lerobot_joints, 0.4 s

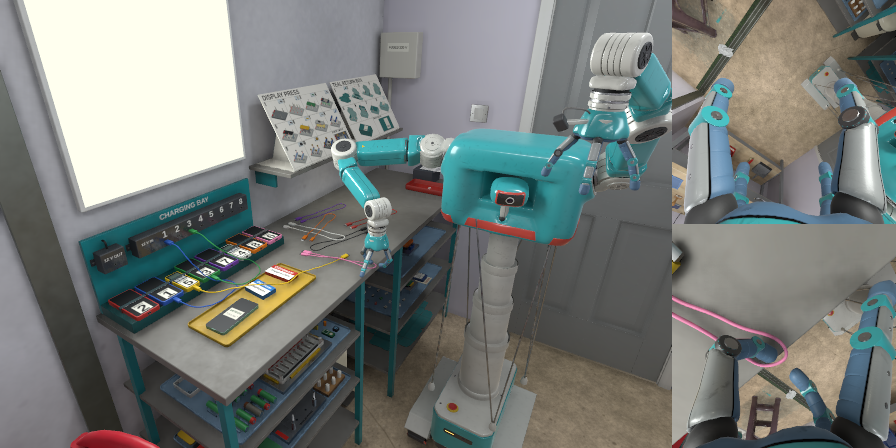R joints 49 80 -74 128 -110 69 152, 319 -343 6, 0 -1 -100, 0 100 -1, 23, tips 0 -18 111, 96 0 109, 0 18 111, -96 0 108. L joints 127 35 -104 29 -52 114 -70, 538 218 488, 0 -1 -100, 0 -100 1, 126, tips 0 73 123, 73 0 123, 0 -73 123, -73 0 123. Torso joints 511. Base. Camera 1412 236 741, -75 -51 -42, -56 83 -2
{"right_j1.pos": 49.5, "right_j2.pos": 79.7, "right_j3.pos": -74.4, "right_j4.pos": 127.5, "right_j5.pos": -109.5, "right_j6.pos": 69.3, "right_j7.pos": 152.2, "right_grip.pos": 18, "right_thumb_x.pos": 0.0, "right_thumb_y.pos": -18.4, "right_thumb_z.pos": 111.2, "right_index_x.pos": 96.3, "right_index_y.pos": 0.0, "right_index_z.pos": 108.6, "right_middle_x.pos": 0.0, "right_middle_y.pos": 18.1, "right_middle_z.pos": 111.0, "right_ring_x.pos": -96.0, "right_ring_y.pos": 0.0, "right_ring_z.pos": 108.5, "left_j1.pos": 127.0, "left_j2.pos": 34.9, "left_j3.pos": -104.3, "left_j4.pos": 28.6, "left_j5.pos": -51.8, "left_j6.pos": 114.0, "left_j7.pos": -69.7, "left_grip.pos": 100, "left_thumb_x.pos": 0.0, "left_thumb_y.pos": 72.7, "left_thumb_z.pos": 123.1, "left_index_x.pos": 72.8, "left_index_y.pos": 0.0, "left_index_z.pos": 123.1, "left_middle_x.pos": 0.0, "left_middle_y.pos": -72.7, "left_middle_z.pos": 123.1, "left_ring_x.pos": -72.8, "left_ring_y.pos": 0.0, "left_ring_z.pos": 123.1, "t1.pos": 510.6, "forward.pos": 0.0, "left.pos": 0.0, "turn_left.pos": 0.0}

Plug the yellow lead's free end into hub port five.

{"right_j1.pos": 50.7, "right_j2.pos": 81.5, "right_j3.pos": -73.2, "right_j4.pos": 128.5, "right_j5.pos": -106.9, "right_j6.pos": 70.3, "right_j7.pos": 151.5, "right_grip.pos": 18, "right_thumb_x.pos": 0.0, "right_thumb_y.pos": -17.8, "right_thumb_z.pos": 111.1, "right_index_x.pos": 96.0, "right_index_y.pos": 0.0, "right_index_z.pos": 108.7, "right_middle_x.pos": 0.0, "right_middle_y.pos": 18.6, "right_middle_z.pos": 111.2, "right_ring_x.pos": -95.6, "right_ring_y.pos": 0.0, "right_ring_z.pos": 108.7, "left_j1.pos": 127.0, "left_j2.pos": 35.0, "left_j3.pos": -104.2, "left_j4.pos": 28.7, "left_j5.pos": -51.8, "left_j6.pos": 114.0, "left_j7.pos": -69.7, "left_grip.pos": 100, "left_thumb_x.pos": 0.0, "left_thumb_y.pos": 72.7, "left_thumb_z.pos": 123.1, "left_index_x.pos": 72.8, "left_index_y.pos": 0.0, "left_index_z.pos": 123.1, "left_middle_x.pos": 0.0, "left_middle_y.pos": -72.8, "left_middle_z.pos": 123.1, "left_ring_x.pos": -72.8, "left_ring_y.pos": 0.0, "left_ring_z.pos": 123.1, "t1.pos": 510.6, "forward.pos": -0.1, "left.pos": 0.0, "turn_left.pos": 0.0}
